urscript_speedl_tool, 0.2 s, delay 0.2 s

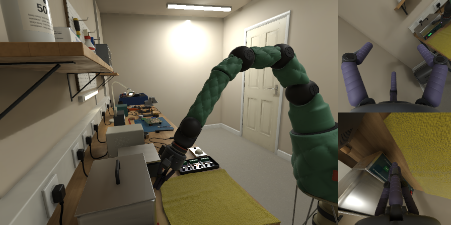R -61 388 555, -53 83 -16, 81 55 20, 2. L 521 -39 282, -99 7 -12, -10 29 95, 102. Camera 428, -1 21 98, 100 4 0

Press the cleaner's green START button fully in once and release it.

speedl(in_tool([0.000, -0.016, 0.011, 0.03, -0.03, -0.03]), a=5) # right
rq_move(255) # right
speedl(in_tool([0.000, 0.000, 0.000, 0.00, 0.00, 0.00]), a=5) # left
rq_move(0) # left
